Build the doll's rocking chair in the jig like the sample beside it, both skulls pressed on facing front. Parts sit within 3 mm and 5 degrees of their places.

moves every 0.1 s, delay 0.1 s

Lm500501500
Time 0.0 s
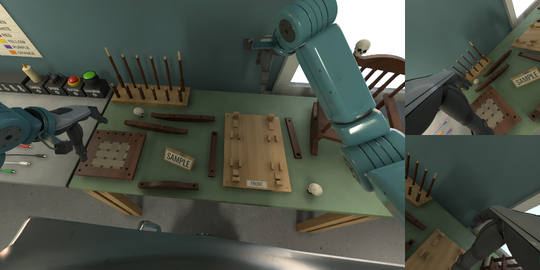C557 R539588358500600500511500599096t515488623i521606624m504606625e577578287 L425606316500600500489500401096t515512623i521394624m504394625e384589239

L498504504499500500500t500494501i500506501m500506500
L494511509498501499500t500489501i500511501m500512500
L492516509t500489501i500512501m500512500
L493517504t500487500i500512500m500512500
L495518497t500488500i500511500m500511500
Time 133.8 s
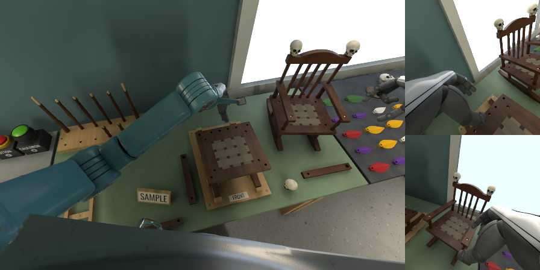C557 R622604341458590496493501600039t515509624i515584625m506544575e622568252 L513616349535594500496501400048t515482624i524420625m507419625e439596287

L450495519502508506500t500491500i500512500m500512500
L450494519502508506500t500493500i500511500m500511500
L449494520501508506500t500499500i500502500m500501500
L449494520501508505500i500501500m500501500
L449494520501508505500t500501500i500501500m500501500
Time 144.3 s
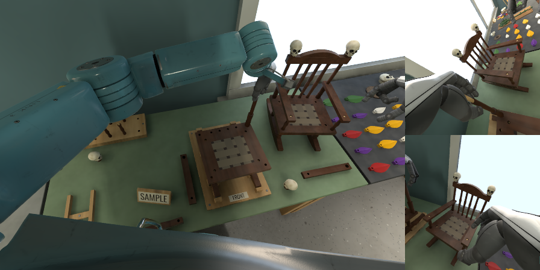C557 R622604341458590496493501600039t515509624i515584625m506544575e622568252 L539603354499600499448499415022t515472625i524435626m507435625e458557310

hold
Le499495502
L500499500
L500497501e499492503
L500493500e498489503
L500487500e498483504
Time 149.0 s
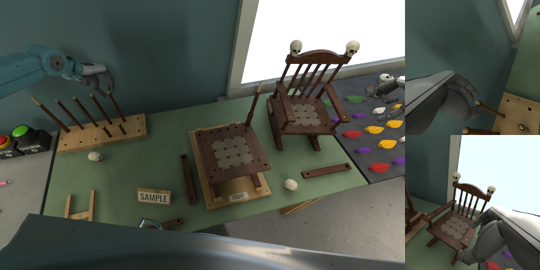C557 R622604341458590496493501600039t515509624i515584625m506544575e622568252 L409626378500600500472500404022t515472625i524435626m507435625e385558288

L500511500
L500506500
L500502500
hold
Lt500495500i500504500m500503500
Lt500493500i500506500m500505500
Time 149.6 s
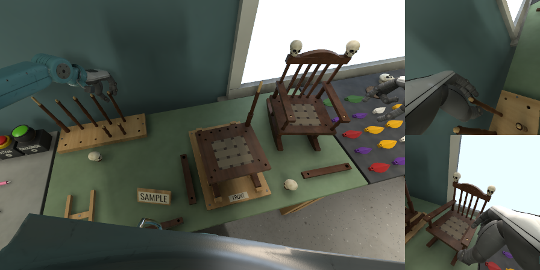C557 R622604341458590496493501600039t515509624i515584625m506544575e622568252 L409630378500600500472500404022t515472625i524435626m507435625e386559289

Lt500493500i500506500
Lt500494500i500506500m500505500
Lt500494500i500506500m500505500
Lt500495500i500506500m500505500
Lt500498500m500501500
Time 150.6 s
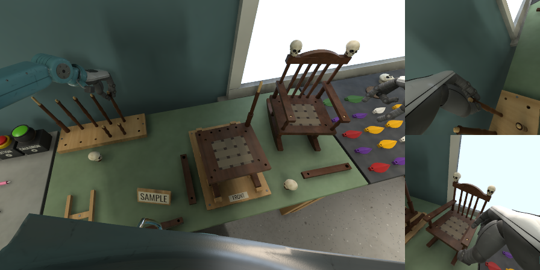C557 R622604341458590496493501600039t515509624i515584625m506544575e622568252 L409630378500600500472500404005t515463624i524444626m506442625e386559289

L500492500
L500484500
L501478500
L504477499499500499500
L511478498e496489501
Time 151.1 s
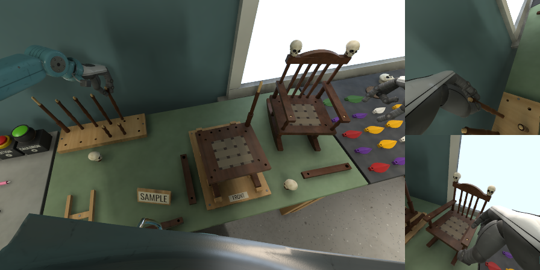C557 R622604341458590496493501600039t515509624i515584625m506544575e622568252 L410622378500600500472500404005t515463624i524444626m506442625e384556288

L521482496e497489501
L534486492
L545488490
L551489488
L552490488
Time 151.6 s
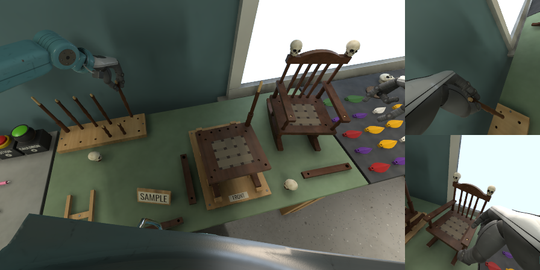C557 R622604341458590496493501600039t515509624i515584625m506544575e622568252 L426614374501600500472500404005t515463624i524444626m506442625e383553289

L552489489
L552488489500500500500
L551488488e518499516
L551488488
L551488488
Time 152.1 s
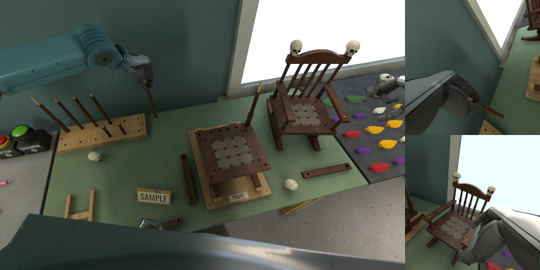C557 R622604341458591496493501600039t515509624i515584625m506544575e622568252 L456608368500600500472500404005t515463624i524444626m506442625e393554298

L552489488
L552488488
L552489489e533498519
L551490489
L551490488
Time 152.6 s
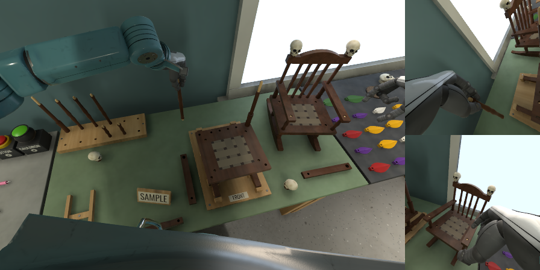C557 R622604341458591496493501600039t515509624i515584625m506544575e622568252 L484601362500600500472500404005t515463624i524444626m506442625e410554307

L552490488
L552489488
L551488488e545493510
L551488488501500500500e546491507
L550489487
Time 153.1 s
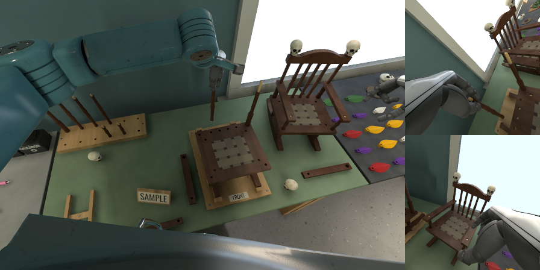C557 R622604341458591496493501600039t515509624i515584625m506544575e622568252 L509596356500600500472500404005t515463624i524444626m506442625e428553313

L547491488
L536498491
L523504494
L511507497
L504507499
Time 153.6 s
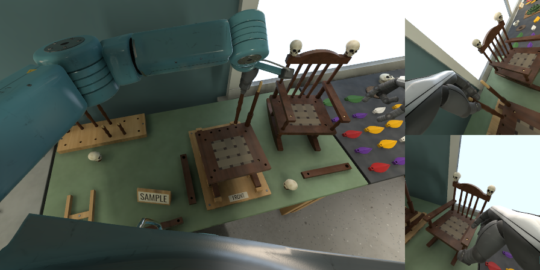C557 R622604341458590496493501600039t515509624i515584625m506544575e622568252 L528595351500600500473500404005t515463624i524444626m506442625e448551313

L502505500
L501503500
hold
hold
hold
hold
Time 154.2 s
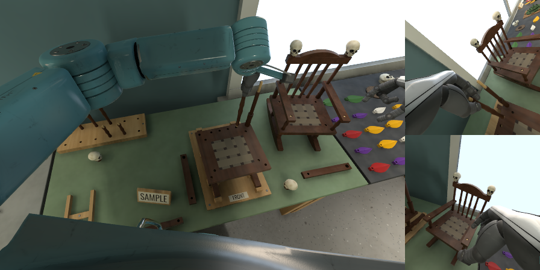C557 R622604341458590496493501600039t515509624i515584625m506544575e622568252 L529597351500600500472501404005t515463624i524444626m506442625e449553313

L500503500
L500506500502500500500
L500508499503500500500
L500507499503500500500
L500507499
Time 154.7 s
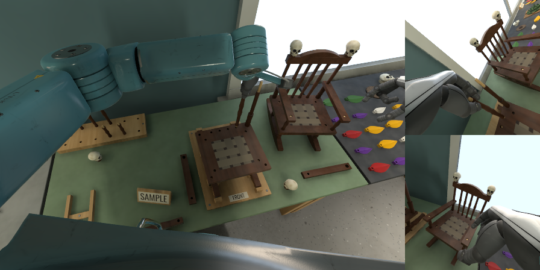C557 R622604341458590496493501600039t515509624i515584625m506544575e622568252 L529600351500600504472504404005t515463624i524444626m506442625e449554312

L500506500
L500506500
L500506500
L501506500
L501505500
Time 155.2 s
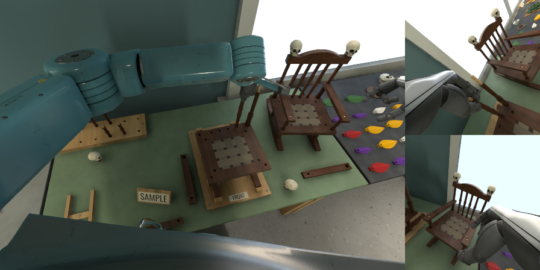C557 R622604341458590496493501600039t515509624i515584625m506544575e622568252 L529603351500600504472504404005t515463624i524444626m506442625e449556312

L500503500
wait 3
Lt500498499
Lt500499500i500501500m500501500
Lt500501500i500499500m500499500
Lt500501500i500498500m500498500
Lt500502500i500497500m500497500
Lt500503500i500497500m500497500
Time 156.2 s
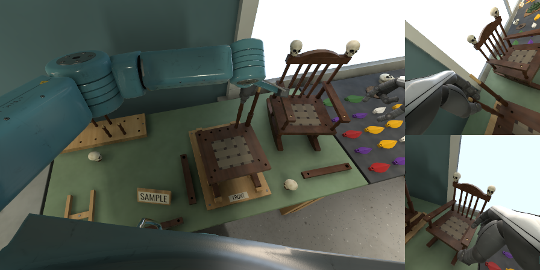C557 R622604341458590496493501600039t515509624i515584625m506544575e622568252 L529603351500600504472504404007t515464624i524443626m506441625e449557312

Lt500506500i500493500m500495500
Lt500507500i500492500m500494500
Lm500496500
hold
hold
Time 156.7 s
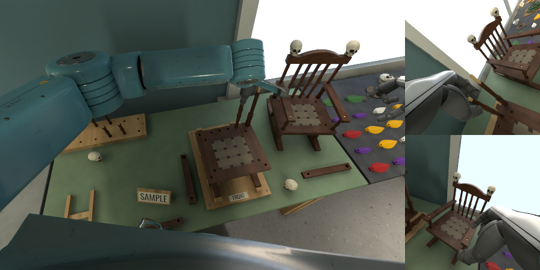C557 R622604341458590496493501600039t515509624i515584625m506544575e622568252 L529604351500600504472504404022t514471624i524434626m506434625e449557312

Lt501501500
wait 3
L500499500
L500496500e500494502
L500490500
L500483500
L499477500
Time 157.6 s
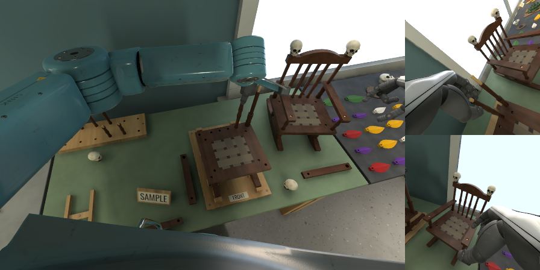C557 R622604341458590496493501600039t515509624i515584625m506544575e622568252 L529601351500600504472504404024t515472624i524433626m506434625e449554312

L497476500500499500500
L490481502
L481489504499499500500
L467497507499498500500
L455504508500497500500e459501501
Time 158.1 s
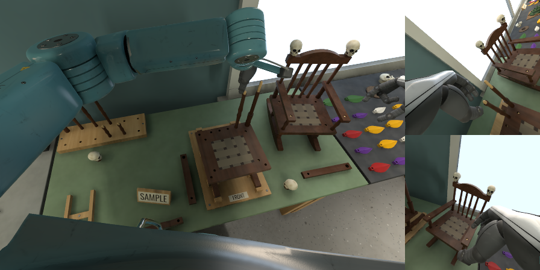C557 R622604341458590496493501600039t515509624i515584625m506544575e622568252 L523591352501600504474504404024t515472624i524433626m506434625e441550314

L448509509500497500500
L446511510499497500500t500499500i500502500
L446511510499497500500m500501500
L446510510499497500500
L446509510499497500500e456499486
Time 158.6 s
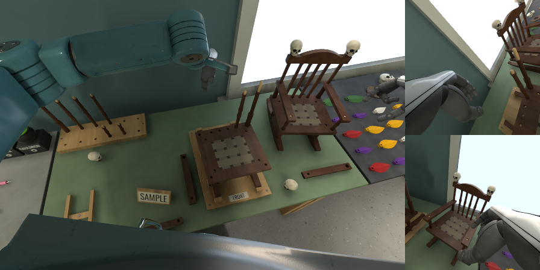C557 R622604341457590496493501600039t515509624i515584625m506544575e622568252 L495596357501600503479503402022t515472624i524435626m506434625e416553310

L446508510499497500500e458497484
L446508510499497501500e460498482
L446509510499497501500e463499480
L446509510500497500500e466498479
L446510510500497500500
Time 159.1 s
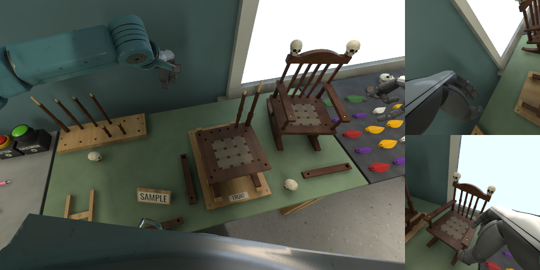C557 R622604341458590496493501600039t515509624i515584625m506544575e622568252 L469600362500600502484502401022t515472624i524435626m506435625e399552302

L446511510499497500500
L446510510
L446510510500497500500
L446511510500497500500
L446510510499497500500
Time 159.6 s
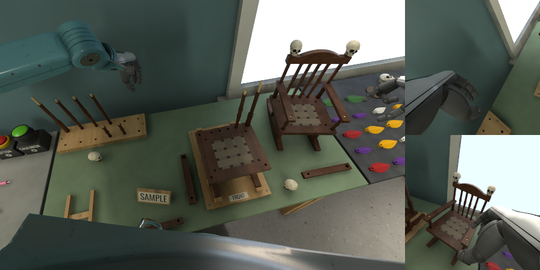C557 R622604341458590496493501600039t515509624i515584625m506544575e622568252 L437606367501600501490501401022t515472624i524435626m506435625e383552288

L446510510499497500500e486494485
L446509510500497500500e489494488
L446507510500497501500
L448510509500497501500
L452512509500497500500
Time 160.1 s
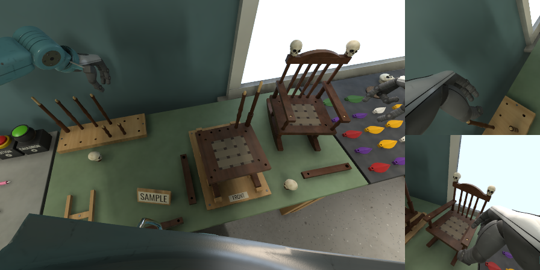C557 R622604341458590496493501600039t515509624i515584625m506544575e622568252 L408611373500600500495500400022t515472624i524435626m506435625e377550282

L466513506
L481513503500499500500
L492511502
L497508501
hold
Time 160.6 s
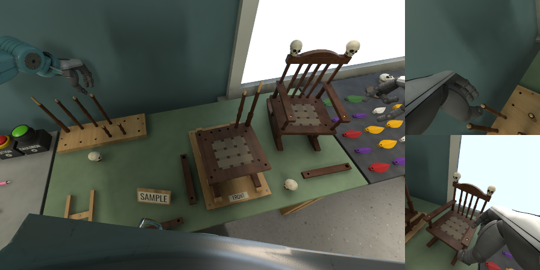C557 R622604341458590496493501600039t515509624i515584625m506544575e622568252 L395617375501600500497500400022t515472624i524435626m506435625e378552282

L500501500
hold
hold
L500510500500499500500
L500519500500499501500
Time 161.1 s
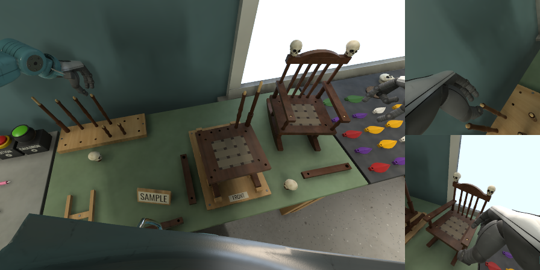C557 R622604341458590496493501600039t515509624i515584625m506544575e622568252 L395620375500600500498500400022t515472624i524435626m506435625e378553282

L500522500
L500521500
L500517500
L500512499
L500505500
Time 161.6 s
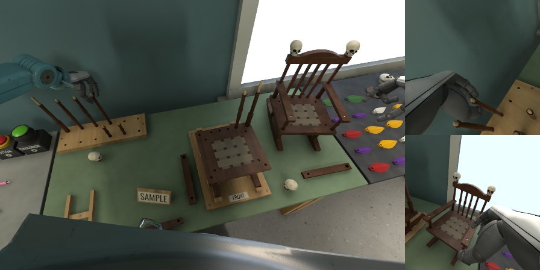C557 R622604341458590496493501600039t515509624i515584625m506544575e622568252 L395629375500600500498500400022t515472624i524435626m506435625e380557284

hold
L500500500
Lt500498500i500504500m500503500
Lt500495500i500507500m500505500
hold
Lt500496500i500507499m501505500
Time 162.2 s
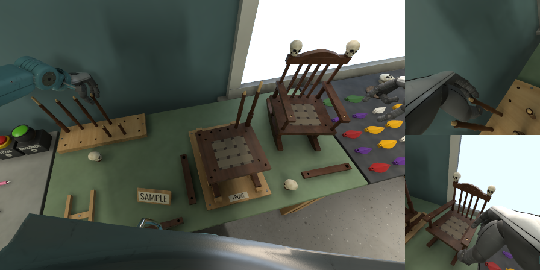C557 R622604341458590496493501600039t515509624i515584625m506544575e622568252 L395630375500600500498500400017t516470624i524438626m506437625e380557284

Lt500496500i500507499m501505500
Lt500496500i500506500m500505500
Lt499496500i500505500m500506500
Lt500498499i500500499m500501499
Lm500501499
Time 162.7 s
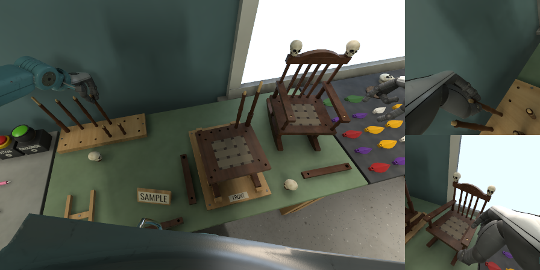C557 R622604341458590496493501600039t515509624i515584625m506544575e622568252 L395629375500600500498500400005t515466625i524448626m507444626e380557284

hold
hold
hold
L500492500
L500484500
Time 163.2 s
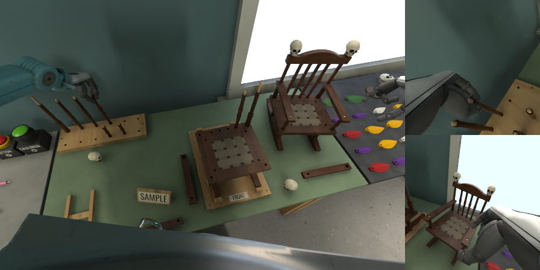C557 R622604341458590496493501600039t515509624i515584625m506544575e622568252 L395630375500600500498500400006t516465624i524446625m507443626e380557284

L502478500
L505476499e495489499
L513478498e496489499
L523482497e498492500
L537486495
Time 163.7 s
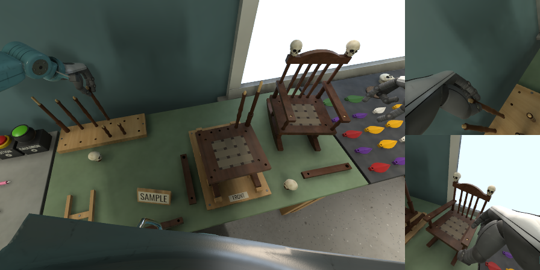C557 R622604341458590496493501600039t515509624i515584625m506544575e622568252 L399618374499600500498500400006t516465624i524446625m507443626e378551283

L548488492
L554489491
L555490491500500499500
L555490490
L554489490e516500518
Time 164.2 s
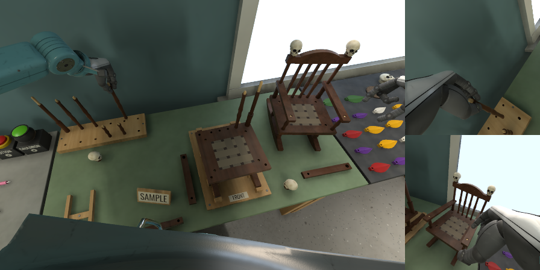C557 R622604341458590496493501600039t515509624i515584625m506544575e622568252 L422612370500600500498500400006t516465624i524446625m507443626e381552286

L554488490
L554487489
L554488489
L553488489
L554489490
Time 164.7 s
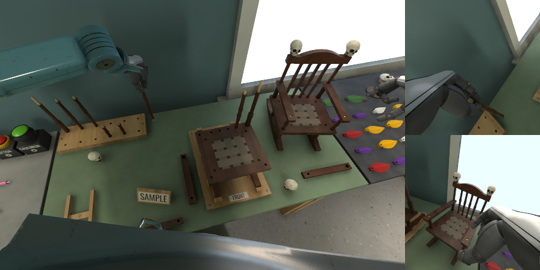C557 R622604341458591496493501600039t515509624i515584625m506544575e622568252 L454605364500600500499500400006t516465624i524446625m507443626e394554299

L554490489e537500523
L554491489500499501500e539498522
L554490490e542499520
L554490489e544499517
L554490489e546498514
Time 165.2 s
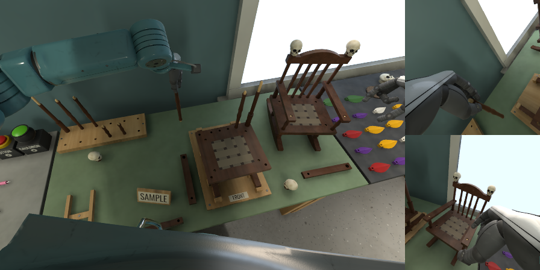C557 R622604341458591496493501600039t515509624i515584625m506544575e622568252 L483600359499600500499500400006t516465624i524446625m507443626e416554310

L554490489e547498511
L553488489e549495509
L553489488e549494505
L551492488e547496501
L539497491e538497499
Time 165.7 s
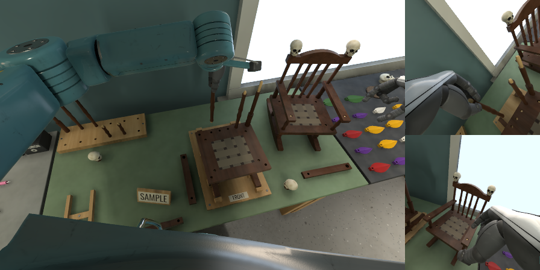C557 R622604341458591496493501600039t515509624i515584625m506544575e622568252 L511595353499600500499500400006t516465624i524446625m507443626e442552313

L525503494499500500500
L512507497
L505508499
L502506500
L501503500
